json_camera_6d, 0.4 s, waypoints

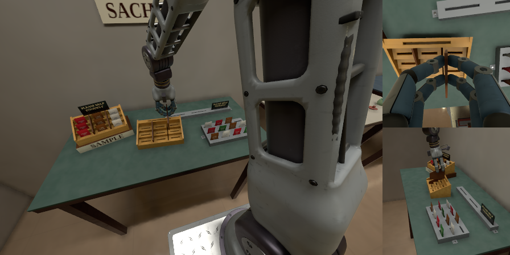R -116 -80 611, -4 58 81, 98 -12 13, 0, tips 18 -7 146, 18 8 146, -18 7 146, -18 -8 146. Camera 527, 0 -74 -68
{"arm": {"position": [-0.116, -0.080, 0.611], "rotation": [-0.176, -0.805, 0.567, 0.984, -0.121, 0.134], "gripper": 0.000, "thumb": [0.018, -0.007, 0.146], "index": [0.018, 0.008, 0.146], "middle": [-0.018, 0.007, 0.146], "ring": [-0.018, -0.008, 0.146]}}

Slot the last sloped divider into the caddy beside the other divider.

{"arm": {"position": [-0.130, -0.048, 0.641], "rotation": [-0.184, -0.793, 0.580, 0.982, -0.124, 0.143], "gripper": 0.000, "thumb": [0.018, 0.011, 0.136], "index": [0.018, -0.018, 0.131], "middle": [-0.018, -0.020, 0.129], "ring": [-0.018, 0.019, 0.130]}}
